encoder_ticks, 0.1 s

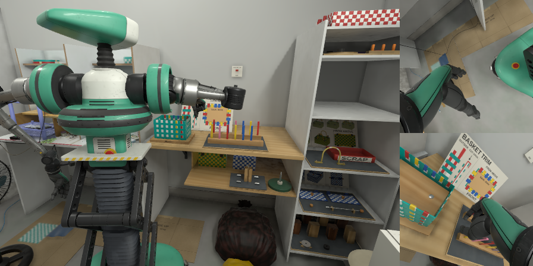R joints 48 78 -43 119 50 -72 57, 497 -347 989, 4 -2 -100, 96 -27 5, 6, tips 15 31 124, 16 62 125, 6 43 74, -10 40 66, -21 39 60. L joints 57 84 -125 114 -159 30 -106, 146 365 639, -50 1 -87, -87 0 50, 96, tips 15 12 123, 21 -106 124, 4 -106 125, -13 -107 122, -28 -104 102. Torso joints 278. Base. Camera -808 -331 1281, 95 -3 -30, -3 -100 0
2597,2937,1559,3407,2617,1229,2693,6,15,31,124,16,62,125,6,43,74,-10,40,66,-21,39,60,2701,3001,628,3340,244,2394,844,96,15,12,123,21,-106,124,4,-106,125,-13,-107,122,-28,-104,102,278,0,0,2048

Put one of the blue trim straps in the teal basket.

2563,3037,1570,3373,2699,1332,2629,6,15,31,124,15,62,125,6,43,74,-10,40,65,-21,39,60,2701,3001,628,3341,245,2395,844,96,15,12,123,21,-106,124,4,-106,125,-13,-107,122,-28,-104,102,278,0,0,2048
